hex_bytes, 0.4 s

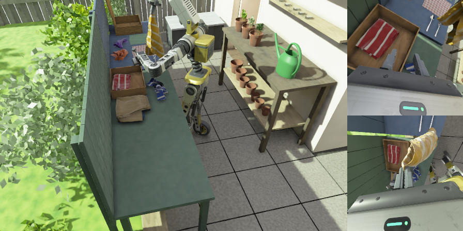R -206 738 2145, -33 94 -9, 82 33 46, 2. L -330 1055 1861, -27 71 65, 90 -6 44, 45. Base. Camera 2112, -2 66 75, 100 3 0

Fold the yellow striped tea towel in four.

800800800800800800FFE800800800800800800971800800800
